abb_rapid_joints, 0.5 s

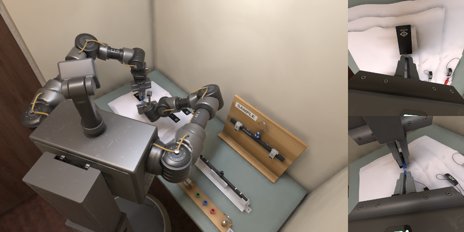R joints 85 10 -118 111 -12 -57 -64, 532 77 47, 66 54 -53, 63 -78 0, 5. L joints 102 9 -117 83 -67 15 23, 571 108 57, -1 0 -100, 63 -77 0, 8. Torso joints 720. Base. Camera -264 -347 1005, 61 18 -77, 32 -95 3
T_ROB_R: MoveAbsJ [85.2,10.2,-118.2,111.4,-12.0,-57.4,-64.4], vmax, fine, tool0;
T_ROB_R: g_MoveTo 4.8;
T_ROB_L: MoveAbsJ [102.0,9.2,-116.7,82.7,-66.8,15.4,23.1], vmax, fine, tool0;
T_ROB_L: g_MoveTo 7.8;
Set_torso [720.2];
Set_base [0.0,0.0,0.0];

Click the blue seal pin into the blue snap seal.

T_ROB_R: MoveAbsJ [85.2,9.8,-117.9,110.1,-12.3,-56.6,-64.3], vmax, fine, tool0;
T_ROB_R: g_MoveTo 0.0;
T_ROB_L: g_MoveTo 0.0;
Set_base [0.1,0.0,0.0];
